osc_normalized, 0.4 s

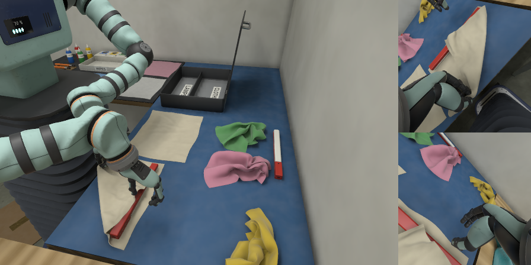R 440 -205 80, -26 1 -97, 97 0 -26, 35, tips 12 16 104, 18 63 105, 4 63 105. L 234 -87 31, -48 0 -88, -88 -1 48, 0, tips 13 -34 103, 19 -44 105, 3 -42 104. Base. Camera 662 -528 527, -21 79 -58, 97 25 0

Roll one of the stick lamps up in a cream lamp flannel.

[-0.007, -0.006, 0.016, -0.003, -0.026, 0.000, -0.14, 0.000, -0.021, 0.000, 0.000, 0.020, 0.000, 0.000, 0.022, 0.000, -0.020, -0.006, -0.043, -0.003, 0.031, -0.001, 1.00, 0.000, 0.000, 0.000, 0.000, 0.000, 0.000, 0.000, 0.000, 0.000, 0.000, 0.000, 0.000]
